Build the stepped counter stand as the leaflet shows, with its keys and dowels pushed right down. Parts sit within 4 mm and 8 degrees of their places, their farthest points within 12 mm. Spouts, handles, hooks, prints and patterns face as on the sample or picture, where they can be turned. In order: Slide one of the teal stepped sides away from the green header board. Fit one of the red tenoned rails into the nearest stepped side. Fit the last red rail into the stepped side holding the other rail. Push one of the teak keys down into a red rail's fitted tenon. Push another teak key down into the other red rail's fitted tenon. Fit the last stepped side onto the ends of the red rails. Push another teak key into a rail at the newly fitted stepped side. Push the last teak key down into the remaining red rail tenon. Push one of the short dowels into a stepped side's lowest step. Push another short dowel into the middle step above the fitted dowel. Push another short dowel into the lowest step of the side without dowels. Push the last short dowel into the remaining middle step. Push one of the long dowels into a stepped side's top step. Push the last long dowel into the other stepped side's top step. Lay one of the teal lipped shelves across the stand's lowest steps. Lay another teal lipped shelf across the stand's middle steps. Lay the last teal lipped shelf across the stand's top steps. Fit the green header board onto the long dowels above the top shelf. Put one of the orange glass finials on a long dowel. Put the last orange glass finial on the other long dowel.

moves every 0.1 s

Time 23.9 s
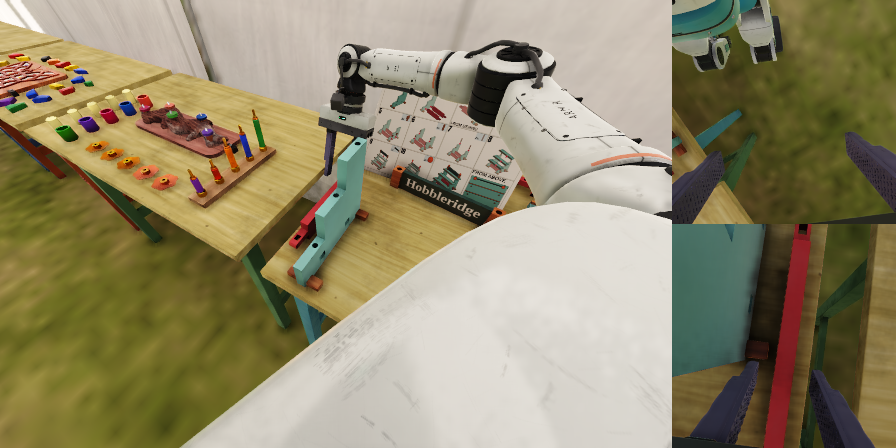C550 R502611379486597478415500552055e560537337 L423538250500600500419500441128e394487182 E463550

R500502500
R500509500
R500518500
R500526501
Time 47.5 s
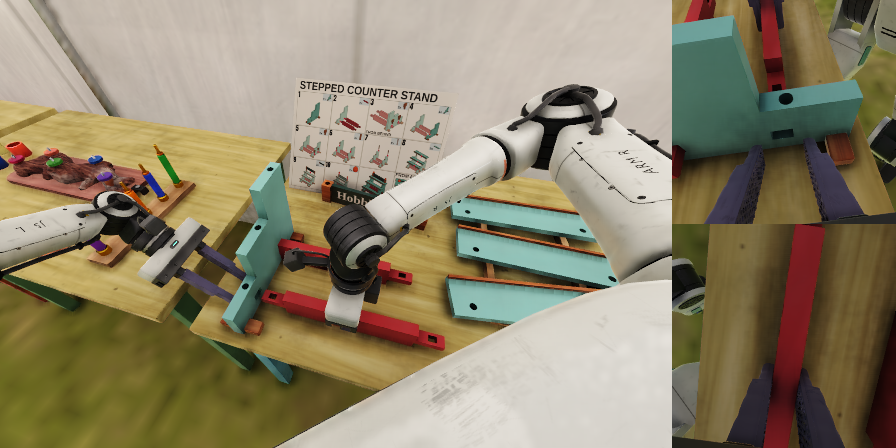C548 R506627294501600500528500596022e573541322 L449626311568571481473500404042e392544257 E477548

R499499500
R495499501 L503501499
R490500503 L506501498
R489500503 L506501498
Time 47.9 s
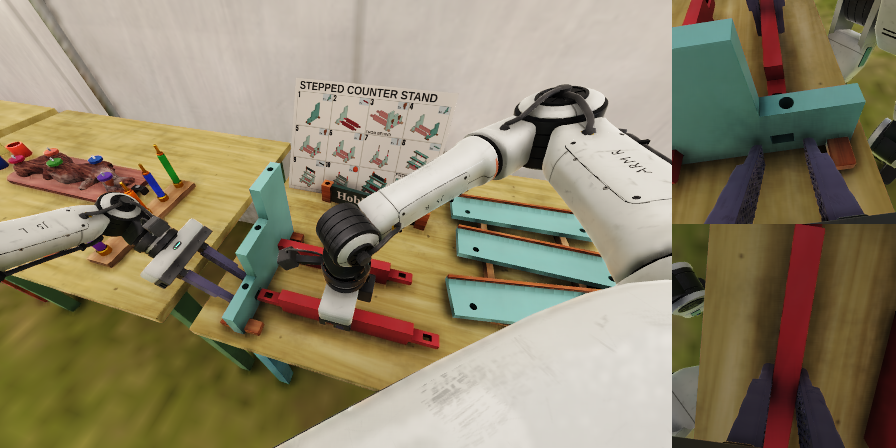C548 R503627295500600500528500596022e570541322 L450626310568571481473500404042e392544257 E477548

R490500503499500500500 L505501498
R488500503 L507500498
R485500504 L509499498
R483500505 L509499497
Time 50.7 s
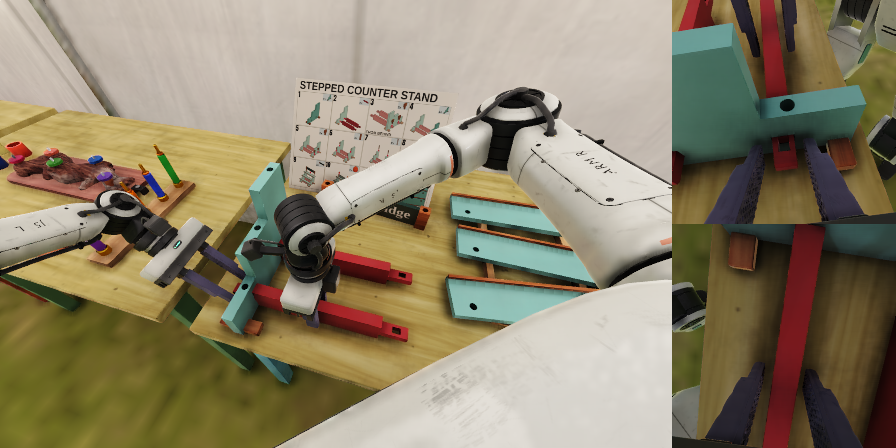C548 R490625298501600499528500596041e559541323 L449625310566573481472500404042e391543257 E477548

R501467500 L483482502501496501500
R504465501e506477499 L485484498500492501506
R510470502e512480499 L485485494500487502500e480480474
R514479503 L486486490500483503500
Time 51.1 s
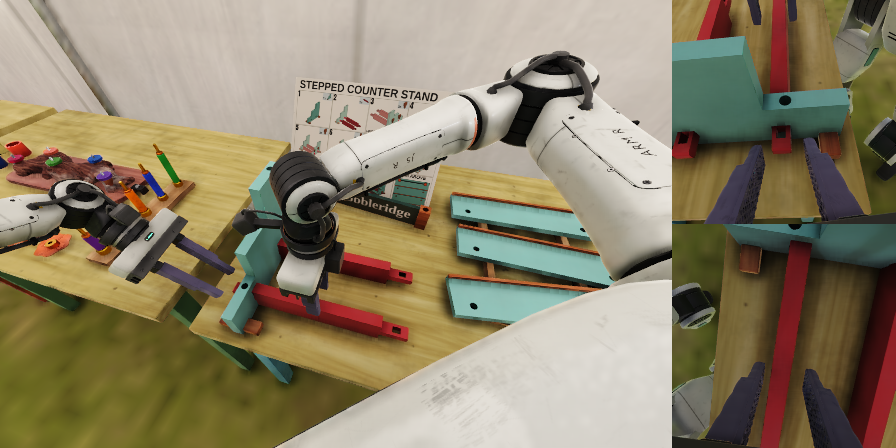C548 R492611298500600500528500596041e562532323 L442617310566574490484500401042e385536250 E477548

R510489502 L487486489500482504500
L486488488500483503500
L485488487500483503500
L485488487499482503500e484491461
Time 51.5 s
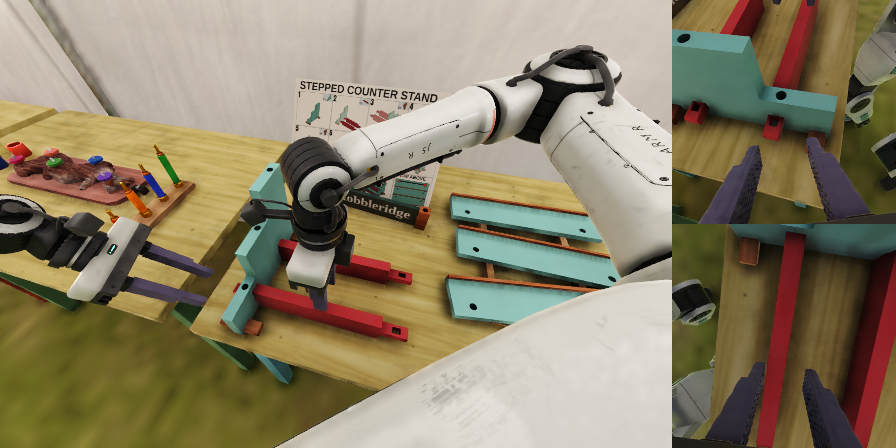C548 R495608299500600499528500596041e565531323 L436612305563578508511501401048e375528234 E477548

L486488487499482503500e486496461
L485488487499483503500e489496462
L484488487498483503500e491496462
L483489486498483503500e493499463
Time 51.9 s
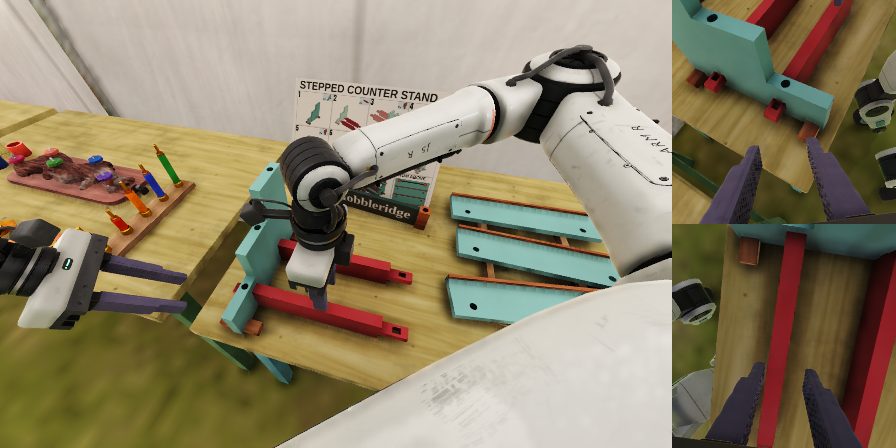C548 R495608299501600499528501596041e565531323 L429606299555581523538501407048e370526217 E477548

R500500500501500500500 L482488486498482503500e495503464
L482488486497482502500e496506464
L483488485497483502500e498507466
L485488485498483502500e500508468
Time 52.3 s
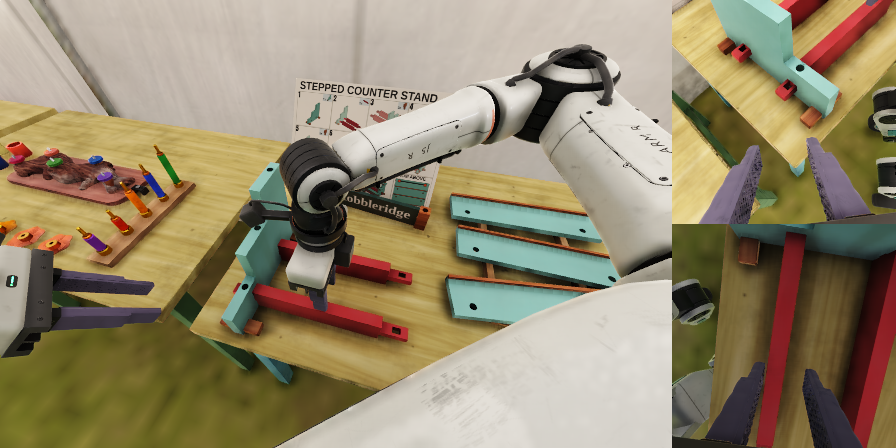C548 R495608299501600500528500596041e565531323 L421601293544583534561500421048e368528201 E477548

L488490488498486502500e501506476
L491493491498490501500
L495497495499495501500
hold
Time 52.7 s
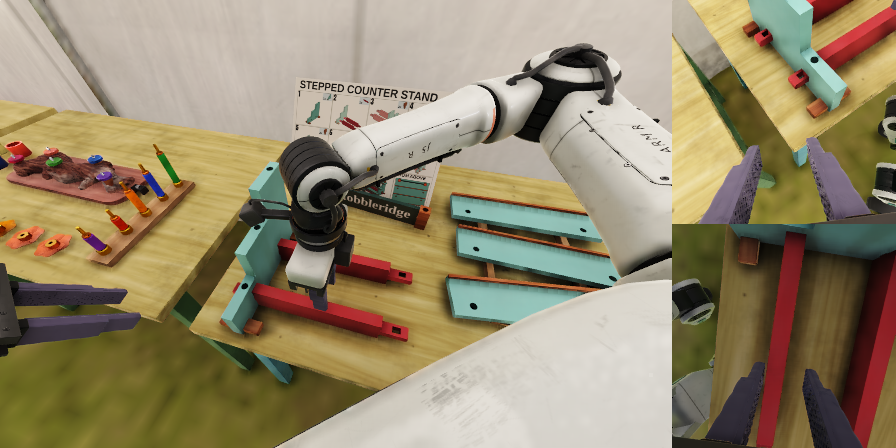C548 R495608299501600500528500596041e565531323 L417597289536585539573501432048e368530192 E477548

hold
hold
B499500498
B496500493
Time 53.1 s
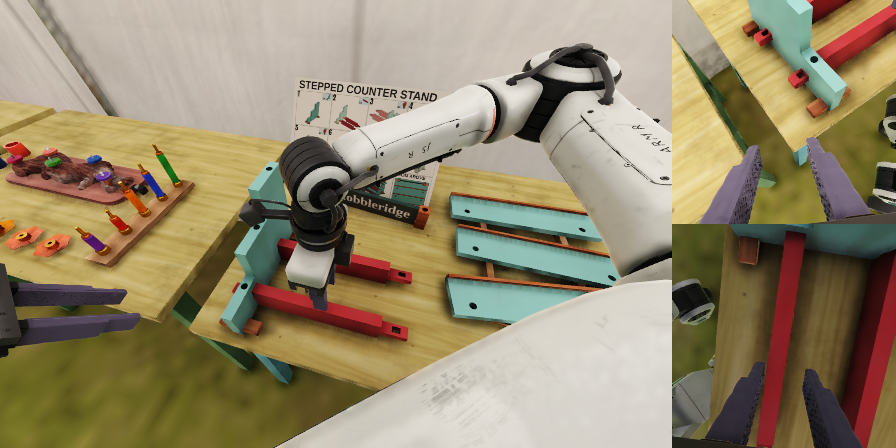C548 R495608299501600500528500596041e565531323 L417598289536585539573501432048e368530192 E477548

B492500484
B488500475
L501500500 B485500467
B481501459
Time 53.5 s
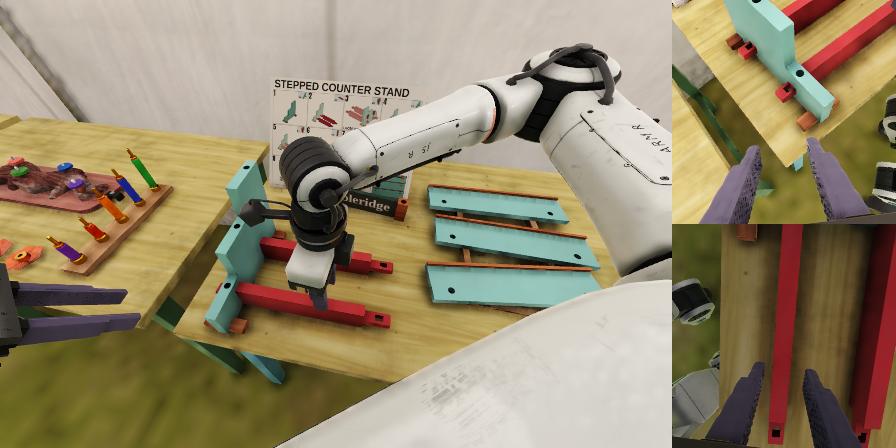C548 R495608299501600500528500596041e563531325 L417598289536585539573500431048e368530191 E477548

B478501452
L501499500 B475501445
B472502439
R501500500 B469502434
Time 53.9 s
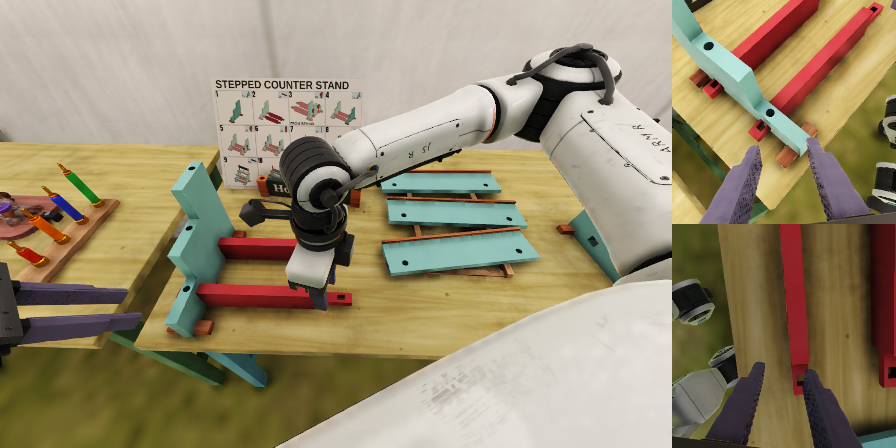C548 R495608299501600500528500596041e562531326 L417598289536585539573500431048e368529191 E477548

L500500500 B467502430
B466502426
B464503422
B463503420
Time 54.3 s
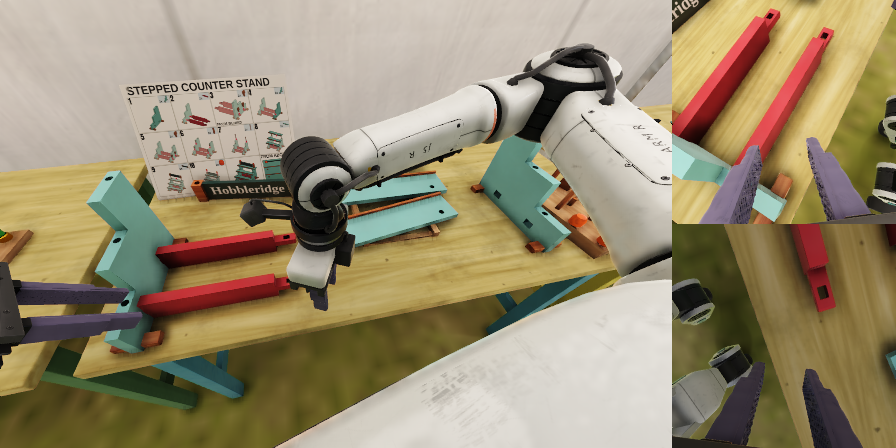C548 R495608299500600500528500596041e561531326 L417598289536585539573500431048e368529191 E477548

B463503419
B463503419
R500500500 B463503419
B463502421
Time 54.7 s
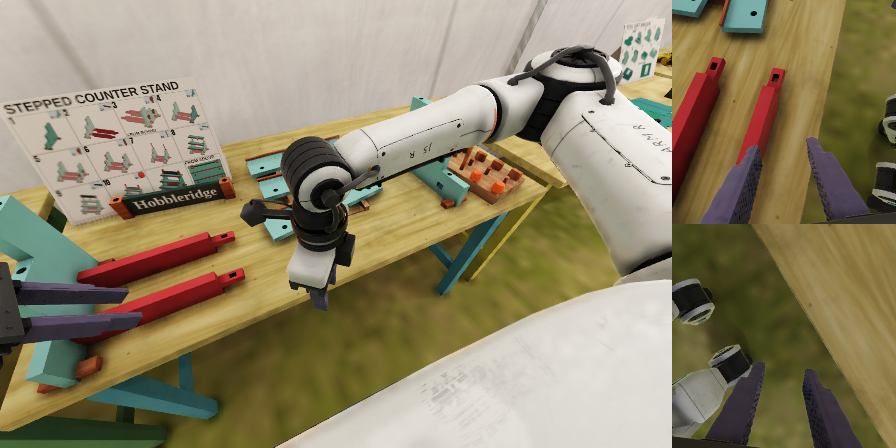C548 R495608299500600500528500596041e561531326 L417598289536585539573500431048e368529191 E477548

B464502423
B466502426
B468503430
B470502435
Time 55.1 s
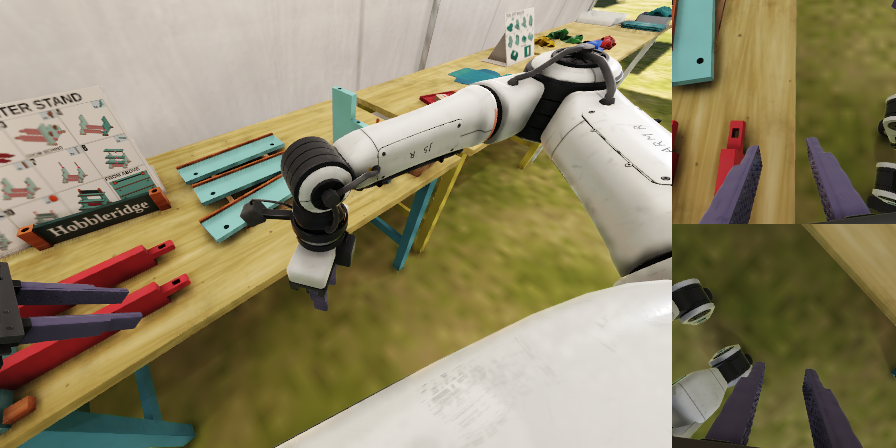C548 R495608299500600500528500596041e562531326 L417598289536585539573500431048e368529191 E477548

B473502441
B476501447
L499500500 B479501454
R499500500 B482500461
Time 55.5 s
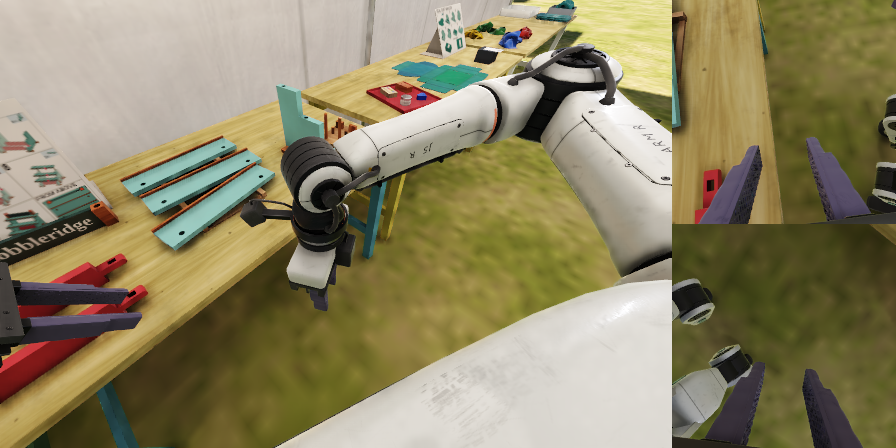C548 R495608299500600500528500596041e563531325 L417598289536585539573501431048e368529192 E477548

B486500469
B489500477
L499501500 B493500486
R499500500 L499500499 B498500494
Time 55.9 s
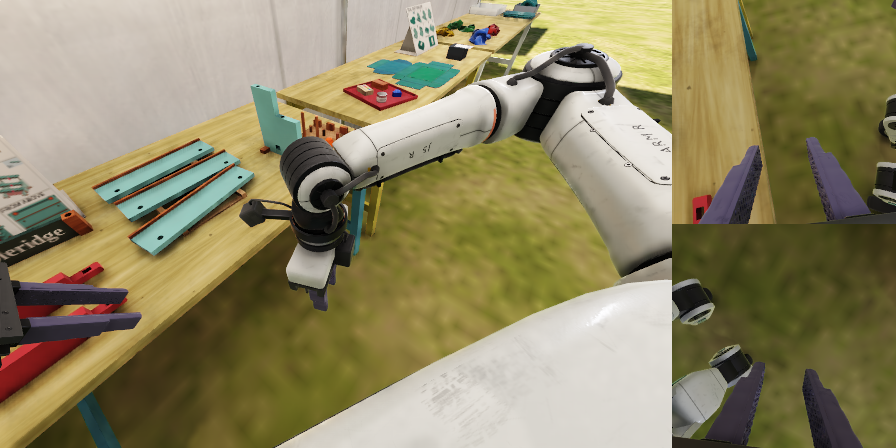C548 R495608299500600500528500596041e565531323 L417598289536585539573501431048e368529193 E477548

B504500494
B512500487
B521500475
B531499464
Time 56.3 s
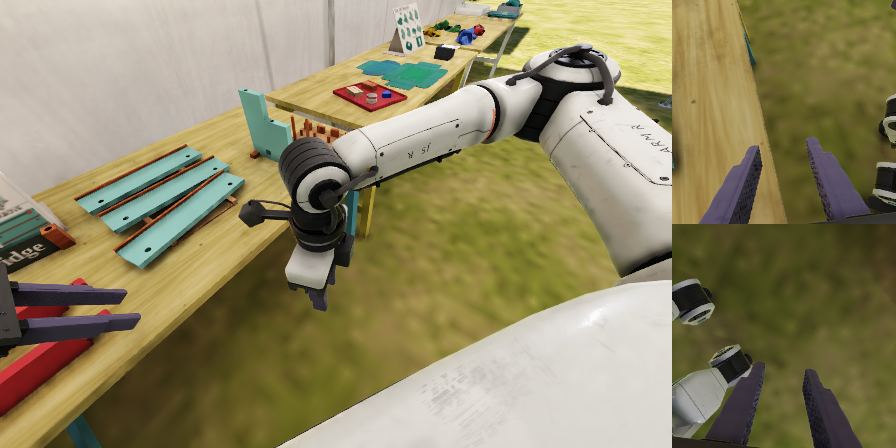C548 R495608299501600500528499596041e564531322 L417597289536585539573501432048e369530189 E477548

L500501502 B539498455
R501501501 B546498446
B552497439
B558497433
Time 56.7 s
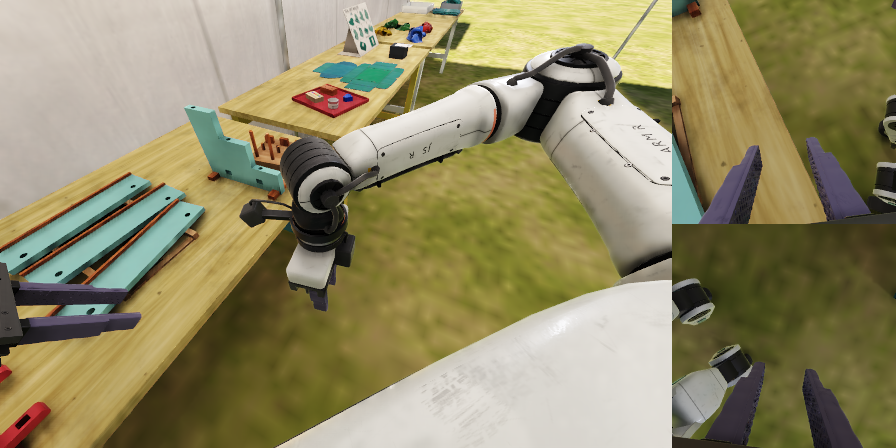C548 R495608299501600500528499596041e564531322 L417598289536585539573501431048e370530187 E477548

L501501501 B562496428
B564495424
B566495422
L501499500 B566495422
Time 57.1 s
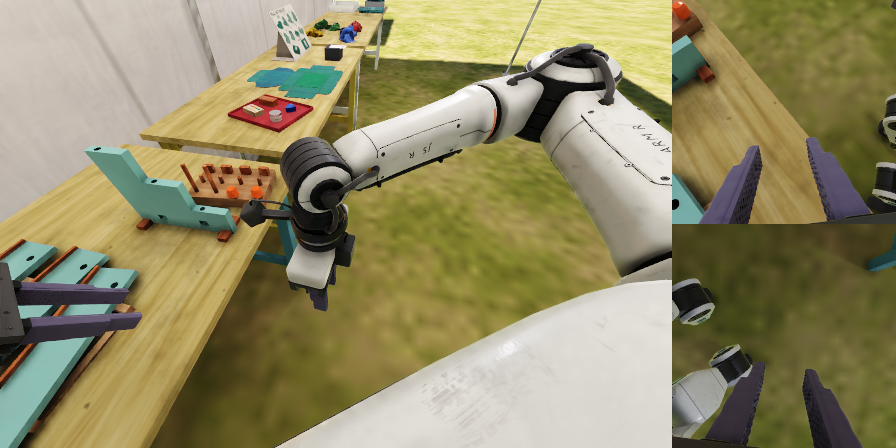C548 R495608299501600500528500596041e563531321 L417598289536585539573500431048e370529185 E477548

B565495423
B563495426
L501499500500500500500 B559496430
B554497436
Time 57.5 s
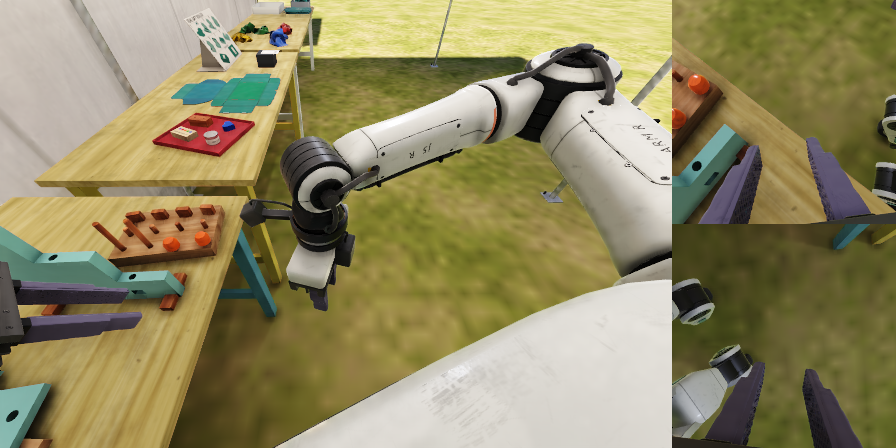C548 R495608299501600500528500596041e564531321 L417598289536585538573500431048e370529187 E477548

L500500499 B549498443
B542498451
B534499460
L500499499 B525499470
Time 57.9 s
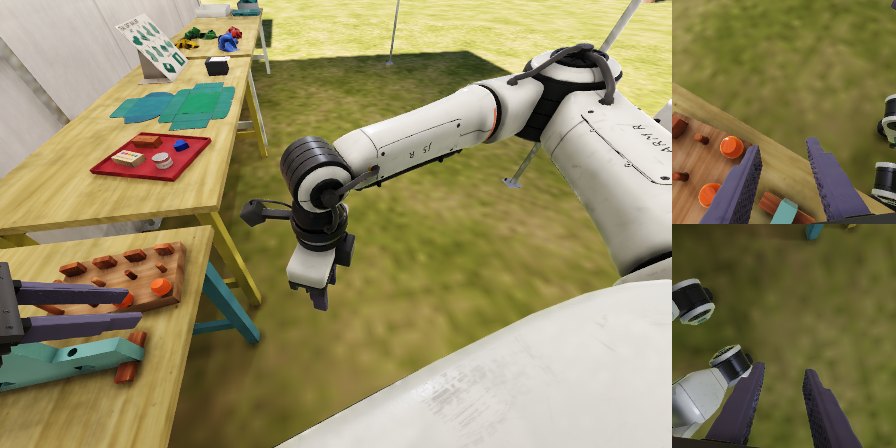C548 R495608299500600500528500596041e565531322 L417598289536585538573500431048e369529190 E477548

R500499499 B516500481
B507500492
R499499499 L499499498
hold
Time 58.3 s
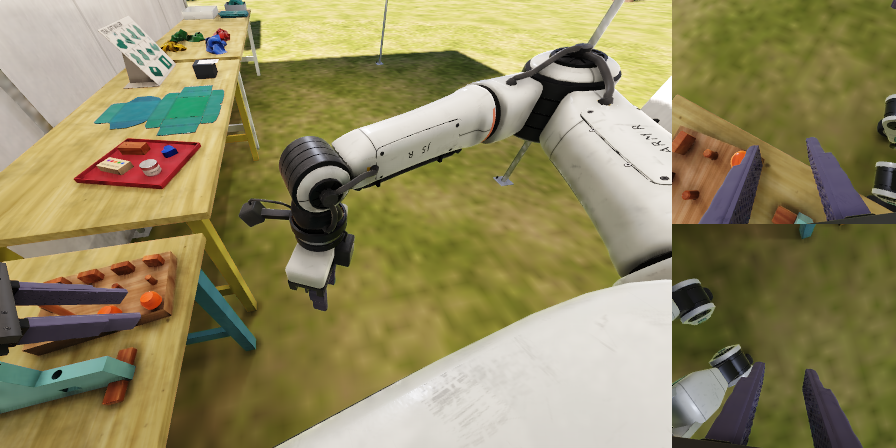C548 R495608299501600500528500596041e565531323 L417598289536585538573500431048e368530193 E477548

hold
hold
hold
E513498
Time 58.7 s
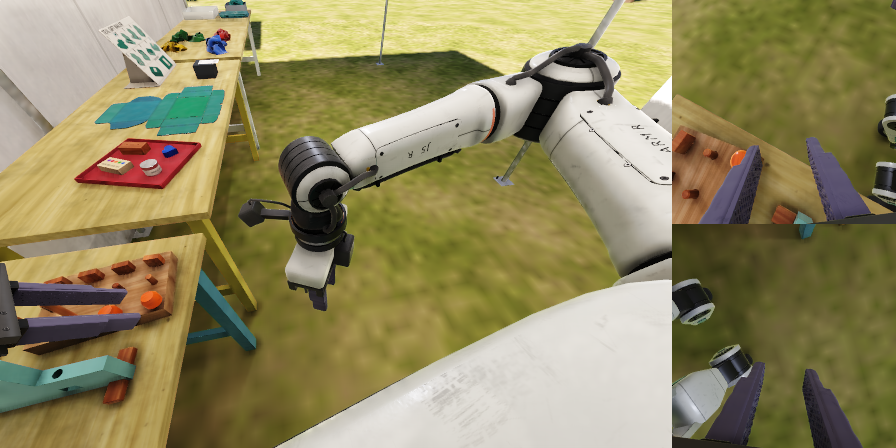C548 R495608299501600500528500596041e565531323 L417598289536585539573500431048e368530193 E477548

E538495
E571491
E603488
E626485
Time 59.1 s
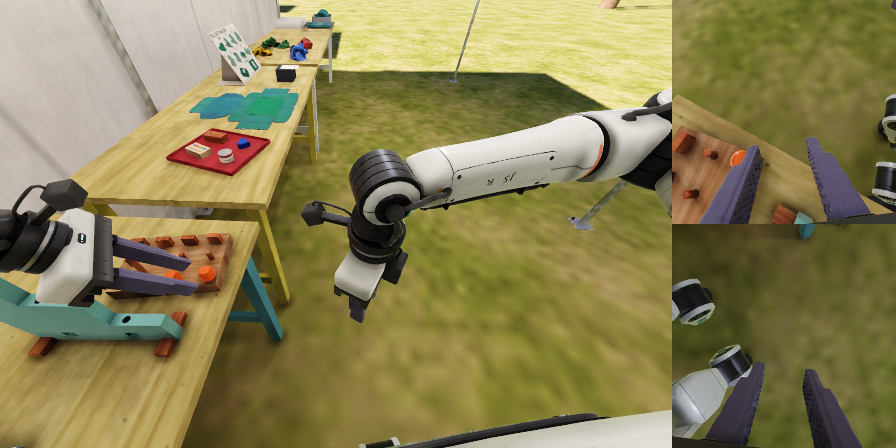C546 R517609296501600500557500582041e591532297 L440598311546585525547500412048e363530235 E495546

E636484
E633484
E615486
E586490
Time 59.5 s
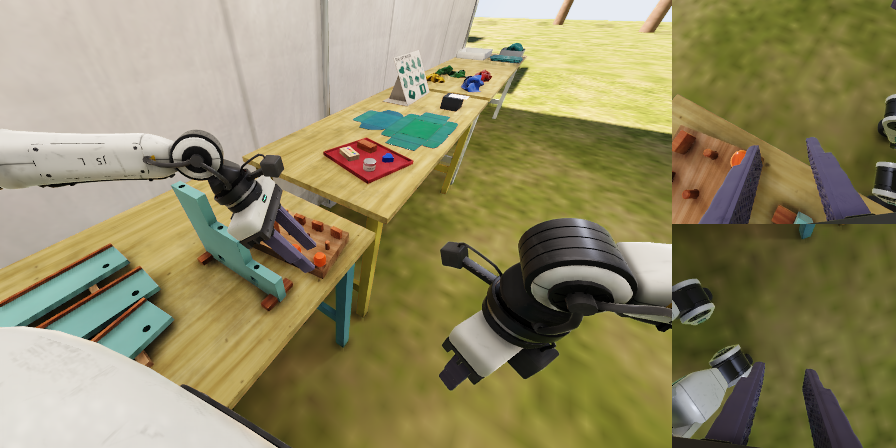C542 R551610275500600500592500540041e614533237 L493600329553585497494500400048e388532305 E527542

E551494
hold
hold
hold
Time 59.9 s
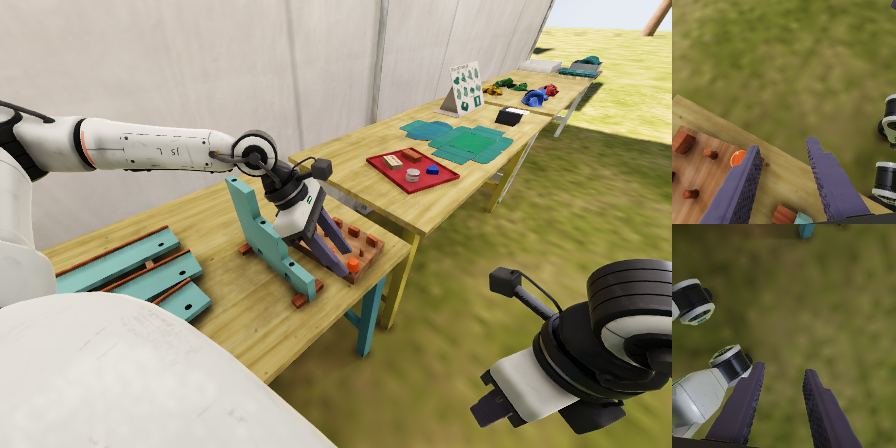C541 R556611268500600500596500528041e614534222 L506600329552585490481500402048e398532318 E534541

hold
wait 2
L499500509500496501500
L499500520500492502500
L498500530500488502500
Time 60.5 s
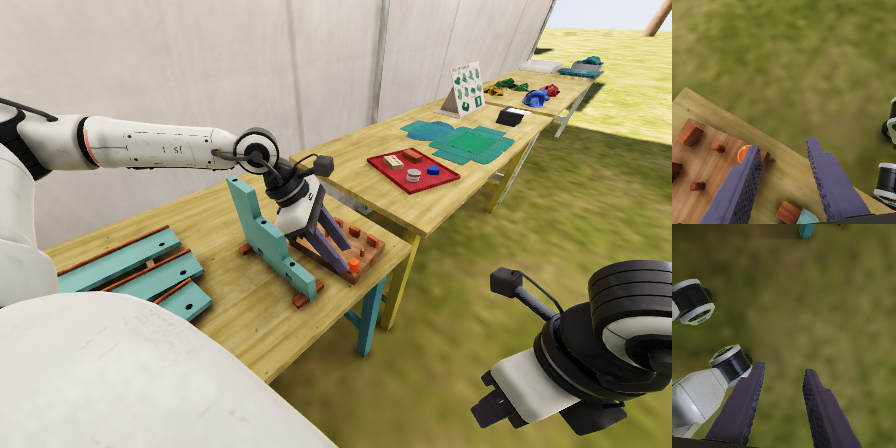C541 R556611268500600500596500528041e614534222 L506600333551586493487500401048e399532319 E534541

L497501537500484503500
L496501539500482503500
L496502539500482503500
L495503539500482504500
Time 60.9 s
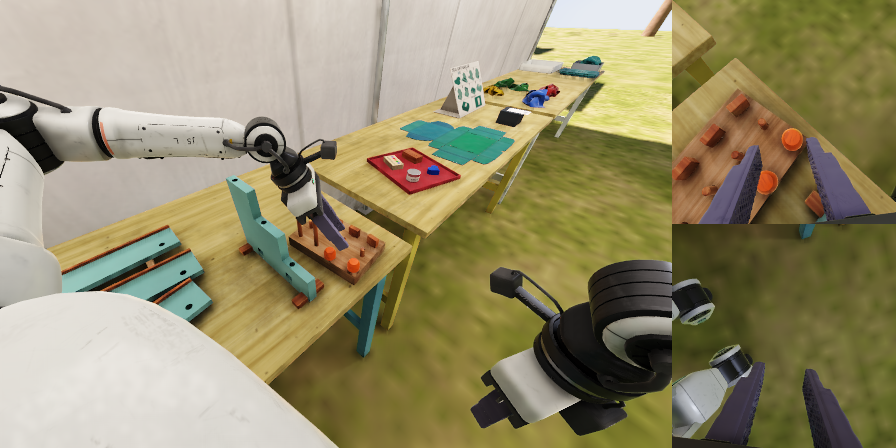C541 R556611268500600500596500528041e614534222 L504601350548588505513499401048e402530321 E534541

L494504539500482504500
L493505539500483503500
L492507538500483503500
L490508537499482503500
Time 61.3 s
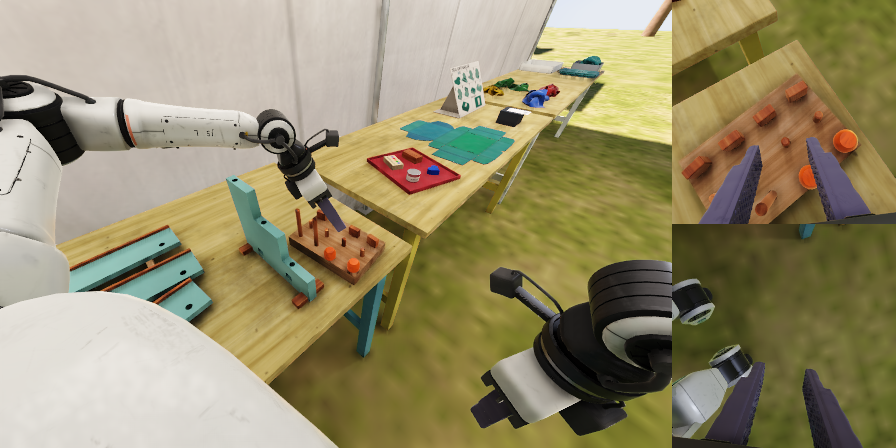C541 R556611268501600500596500528041e614534222 L502603367540590516538500408048e408528324 E534541

L489509537499482503500
L487510536499483503500
L485510536499483503500
L484511535498482503500
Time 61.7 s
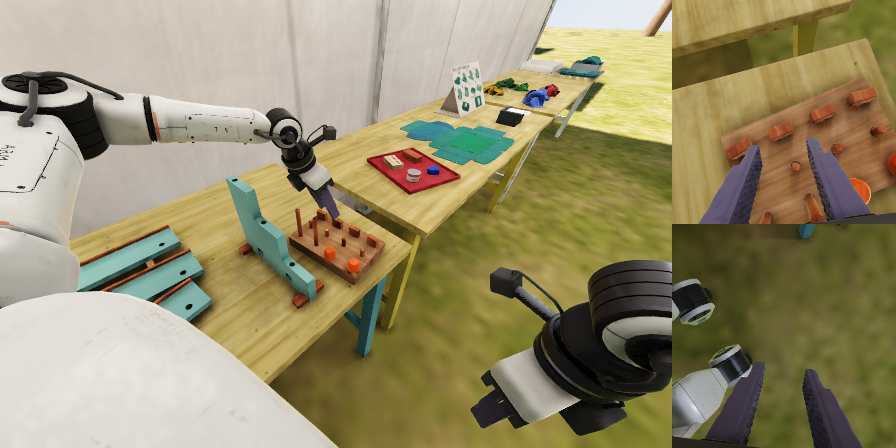C541 R556611268501600500596500528041e614534222 L496607383530592523561500421048e414528327 E534541

L484511532498483502500
L487509525499487502500
L491506518499490502500
L495503510500495501500
